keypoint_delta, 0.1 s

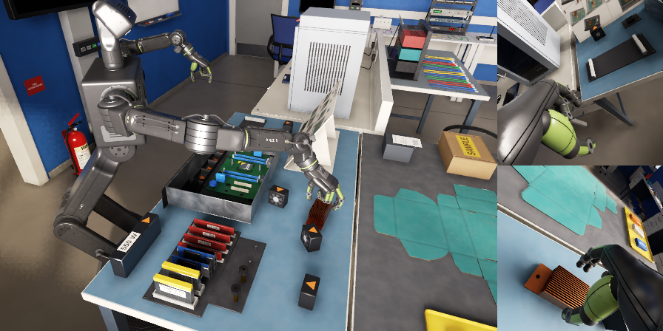R 262 681 819, 1 100 -1, 90 -1 -44, 70, tips 15 4 124, 24 89 125, 6 89 125, -10 40 66, -22 39 60. L -217 552 1579, 0 100 0, -100 0 5, 37, tips 15 -11 124, 15 -83 125, 6 -44 74, -10 -40 66, -21 -39 59. Base. Camera 745, 2 56 83, 100 -3 0

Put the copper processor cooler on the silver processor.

R500502499501500501500500500t500500500i500500500m500499500r500500500l501500500 L500500500496500501505500500t500500500i500500500m500500500r500500500l500500500 B500500500
